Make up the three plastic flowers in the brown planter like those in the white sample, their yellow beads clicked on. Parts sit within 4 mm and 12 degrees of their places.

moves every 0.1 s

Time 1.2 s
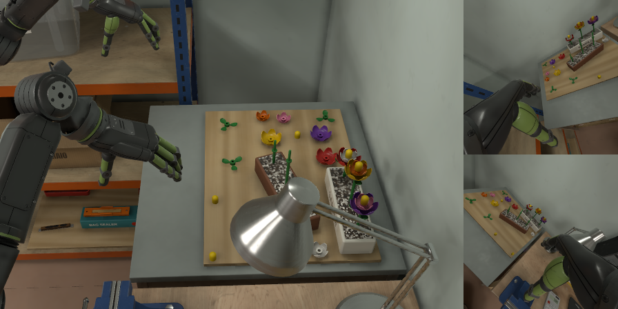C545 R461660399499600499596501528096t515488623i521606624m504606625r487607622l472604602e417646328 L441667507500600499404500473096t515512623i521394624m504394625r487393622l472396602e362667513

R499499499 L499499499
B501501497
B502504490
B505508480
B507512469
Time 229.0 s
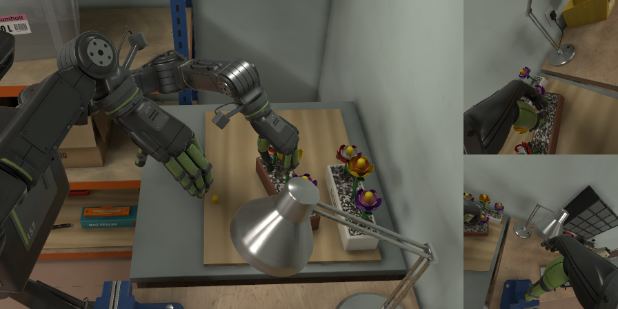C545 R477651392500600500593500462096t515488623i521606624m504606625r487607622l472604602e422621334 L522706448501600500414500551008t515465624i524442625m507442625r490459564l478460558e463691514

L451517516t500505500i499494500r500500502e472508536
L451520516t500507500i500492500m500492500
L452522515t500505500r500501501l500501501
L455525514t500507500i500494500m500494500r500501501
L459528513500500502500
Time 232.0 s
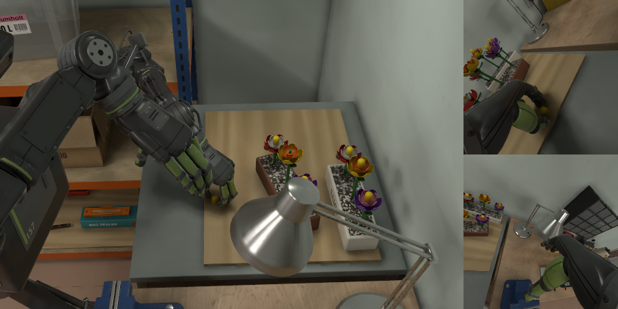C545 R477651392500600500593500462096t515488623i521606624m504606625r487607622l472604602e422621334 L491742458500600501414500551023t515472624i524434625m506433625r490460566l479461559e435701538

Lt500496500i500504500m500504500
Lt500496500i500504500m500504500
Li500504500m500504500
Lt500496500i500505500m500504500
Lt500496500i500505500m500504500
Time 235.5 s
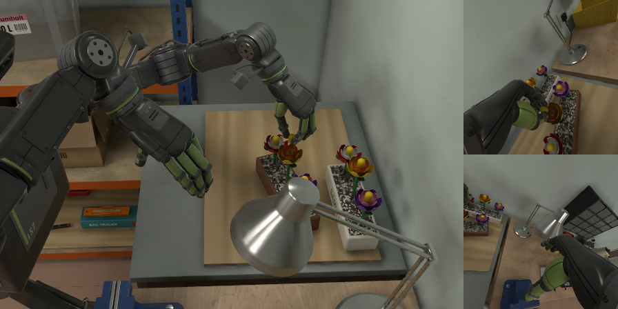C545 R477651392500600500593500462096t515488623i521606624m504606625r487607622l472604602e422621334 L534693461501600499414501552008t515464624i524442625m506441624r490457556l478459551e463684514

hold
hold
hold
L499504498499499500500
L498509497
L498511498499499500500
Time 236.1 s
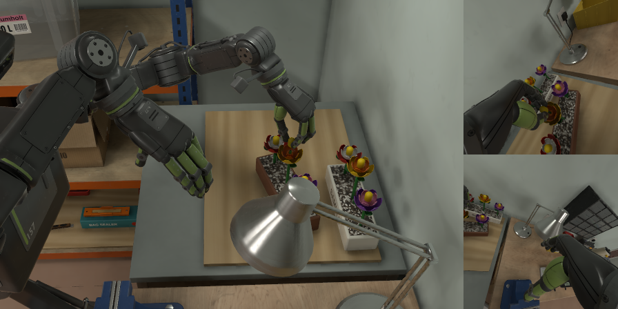C545 R477651392500600500593500462096t515488623i521606624m504606625r487607622l472604602e422621334 L533695461501600498414502551008t515464624i524442625m506441624r490457556l478459551e462686515

L498509499
hold
hold
L499499499
L499499499
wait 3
L499500499502500500500
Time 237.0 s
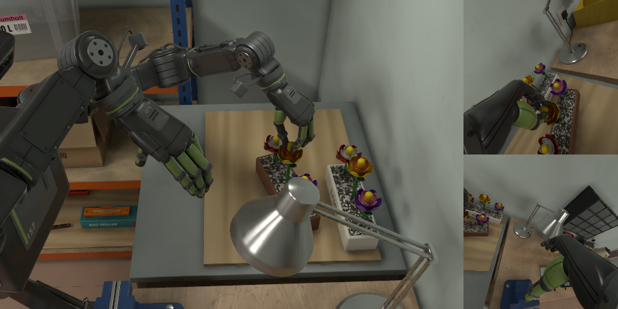C545 R477651392500600500593500462096t515488623i521606624m504606625r487607622l472604602e422621334 L533698461501600497414502550008t515464624i524442625m506441624r490457556l478459551e462688515

L499501498
L498502498
L498503499
L499504500
L499504499
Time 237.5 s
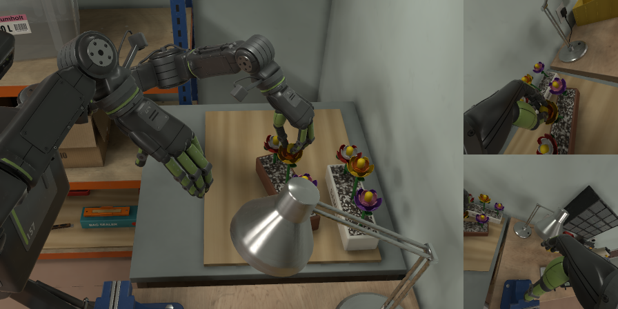C545 R477651392500600500593500462096t515488623i521606624m504606625r487607622l472604602e422621334 L533700461501600499414501550008t515464624i524442625m506441624r490457556l478459551e462688515

L499503499
L499502499e499497502
Le499496502
hold
hold
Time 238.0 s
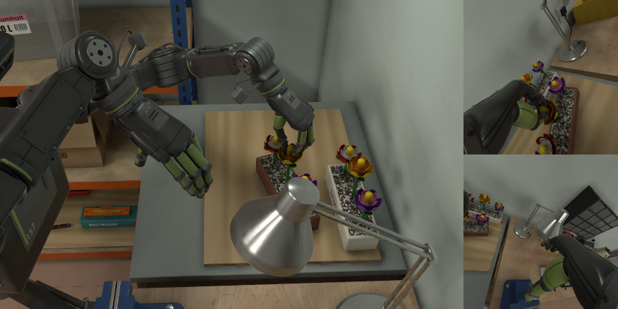C545 R477651392500600500593500462096t515488623i521606624m504606625r487607622l472604602e422622334 L533701461501600499414501550008t515464624i524442625m506441624r490457556l478459551e461688516

hold
Lt500495499i499504499m500502500
Lt500499500i500500501m500501500
Lt500502500i500498500m500498500
Lt500503500i500496500m500496500
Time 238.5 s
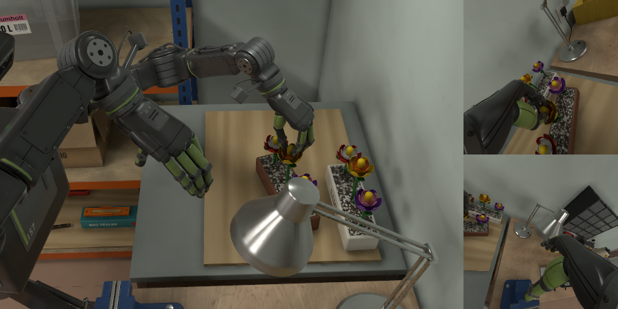C545 R477651392500600500593500462096t515488623i521606624m504606625r487607622l472604602e422622334 L533701461501600499414501550010t515466624i524441626m506441625r490457556l478459551e461688516

hold
Li500498500m500498500
Li500498500r500501502l501502502
Lt500501500r500502506l501502505
L498497499r500501504l501502505
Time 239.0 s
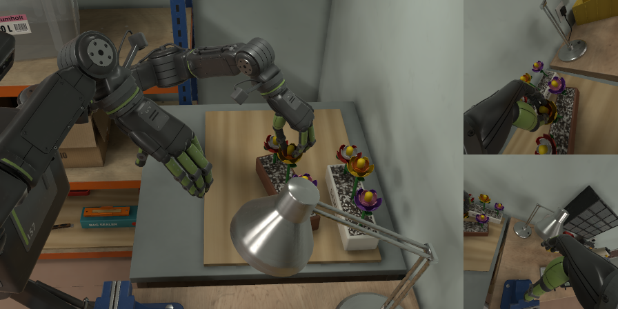C545 R477651392500600500593500462096t515488623i521606624m504606625r487607622l472604602e422622334 L533701461500600499414501550016t515468624i524437626m506437625r490458558l479460553e461688516

L498494499r500503504l500501502
L498491499t501497499i500503499r500501505l500500504
L498490500501500500500t501492498i499505498m500502499r500500503l500500502
L497491500t500496501i500506500m500504501r500499503l500500503
L497493500t500498501i500503501r500500502
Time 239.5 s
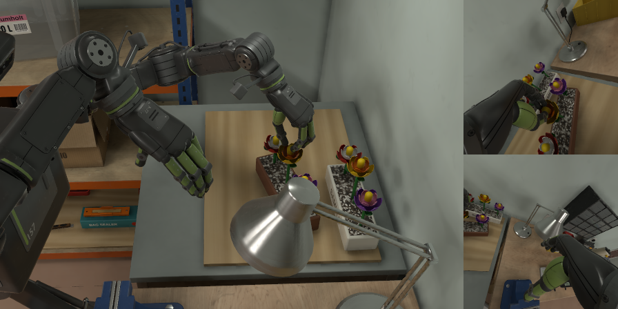C545 R477651392500600500593500462096t515488623i521606624m504606625r487607622l472604602e422622334 L533698461500600500414501550009t515464623i523440624m506438624r490460564l479461558e462686516

L497495500t500498501i500503501m500504501
L498498500t500495500i500506500m500505500
Lt500495500i500506500m500506500
Lt500495500i500505500m500506500
L499500499501500501500t500497499i500503499m500502499
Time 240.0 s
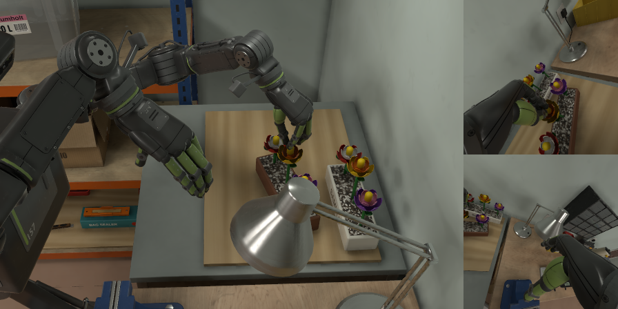C545 R477651392500600500593500462096t515488623i521606624m504606625r487607622l472604602e422622334 L533697461501600500414501550000t515459625i524447626m506446626r490460566l478461560e461686516

Lt500492497i499505498m500503498r500500499l501499499
L499499498500500500500t501488495i498506497m500504497r500500497l501500497
Lt500495499i499503499m500501500l501500497
Lm500501500r500500497
Lr500500497l500499498
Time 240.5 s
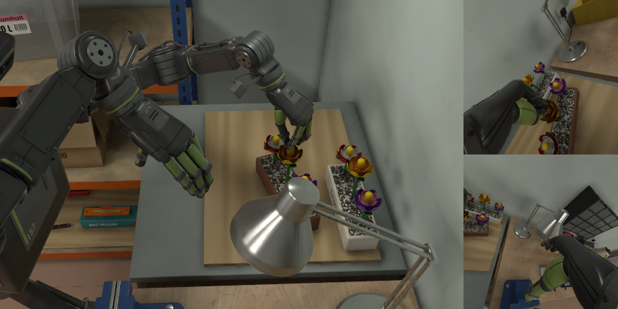C545 R477651392500600500593500462096t515488623i521606624m504606625r487607622l472604602e422622334 L533697461500600500414500550000t515457624i524449626m506448625r490460563l479461557e462686515

L499501500t501496499r500499498
L499504500r500499498
L499507499
L498509499
L498511499t501491497i499505498m500502500
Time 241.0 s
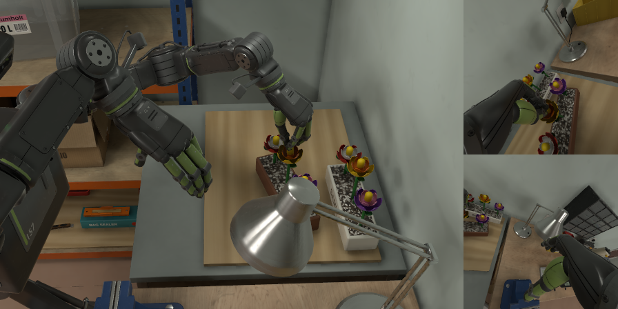C545 R477651392500600500593500462096t515488623i521606624m504606625r487607622l472604602e422622334 L533698461501600500414501550000t515457625i524449626m506450623r490459560l479460555e461686516

L499513500t501487495i498507497m500503499r499499498l500499498
L499515500t501490496i498505498m500501500
L499516500t501489496i498505498m500502500r500499498l500499498
L499518500t501488496i498506498r500499498
Lt501487495l500500498
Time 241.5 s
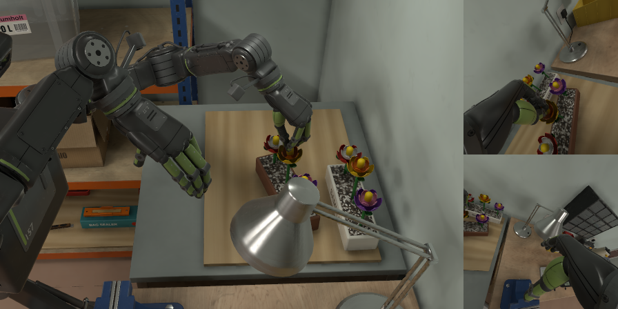C545 R476651392500600500593500462096t515488623i521606624m504606625r487607622l472604602e422622334 L533699461502600499414502550000t515457624i524450625m506451623r490458558l478459553e461687516

Lm500502500r500499498
L499518500
hold
hold
L500500500501500502500
L500499500501500503500
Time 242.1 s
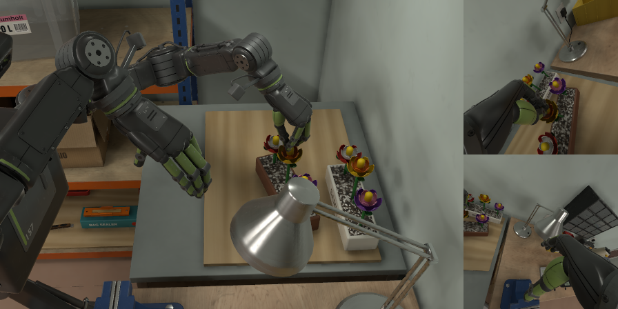C545 R477651392500600500593500462096t515488623i521606624m504606625r487607622l472604602e422622334 L532698461501600500414501550000t515456624i524449626m506450623r490457556l478459551e461687516

L500496500l500499500
L498491500t501490497i498505498m500502500
L495482500t501495498i499502499m500499500r500501502l501500501
L489473499t500502499i500497499m500496500r500504504l501502505
L479467500t500512500i501488500m500489500r500502508l501502507
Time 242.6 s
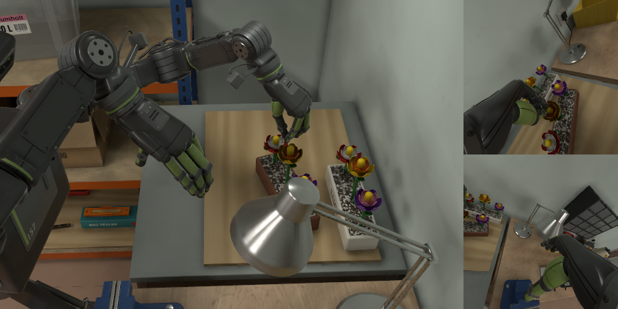C545 R477651392500600500593500462096t515488623i521606624m504606625r487607622l472604602e422622334 L531692461500600500413500550000t515456624i524448625m506448624r490459558l478459553e462684515

L471465500t500508501i500494500m500494501r500501507
L469469501t500513501i500489500m500489501l500501504
L472477501t500507501i499495500m500494501r500500502
L479484501t500510500i500490500m500490500
L486490500r500500501
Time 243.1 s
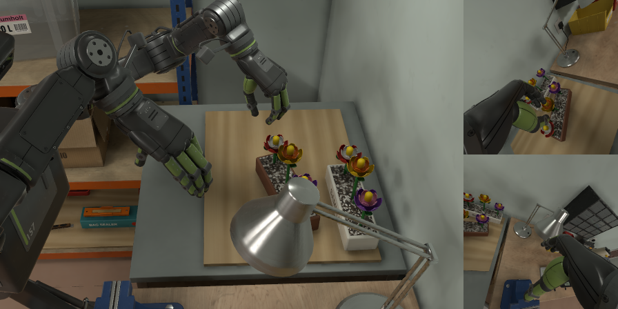C545 R477651392500600500593500462096t515488623i521606624m504606625r487607622l472604602e422622334 L516678462500600500414500550026t515473625i524433625m506432625r490460566l478461560e459678518

L493494499
hold
hold
hold
hold
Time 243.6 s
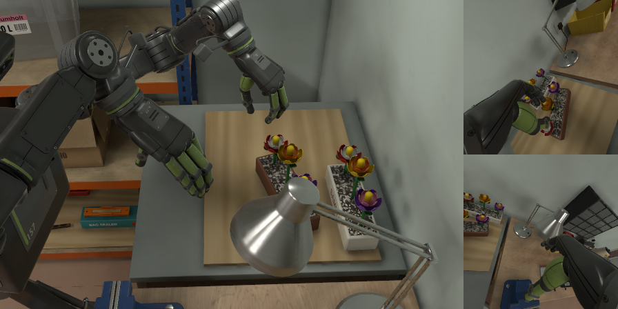C545 R477651392500600500593500462096t515488623i521606624m504606625r487607622l472604602e422622334 L516677462500600500414500550031t515476624i524430625m506430625r490460566l478461560e459678519

hold
hold
hold
hold
hold
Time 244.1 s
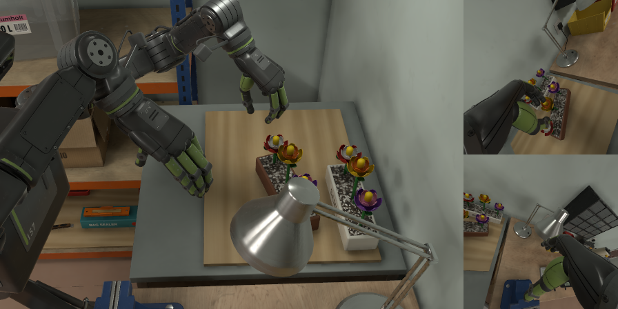C545 R477651392500600500593500462096t515488623i521606624m504606625r487607622l472604602e422622334 L516677462500600500414500550031t515476624i524430625m506430625r490460566l478461560e459678519

done
